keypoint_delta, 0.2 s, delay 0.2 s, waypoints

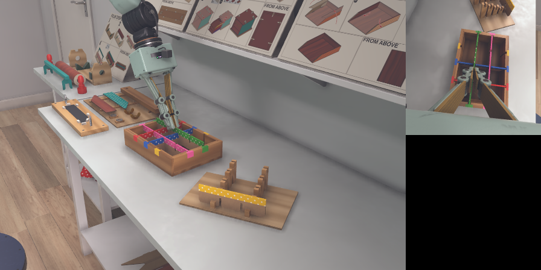R -102 503 1212, 28 89 -35, -78 0 -62, 3. Camera 584, 0 41 91, 100 1 0

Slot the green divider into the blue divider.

R500513500497500498504500503
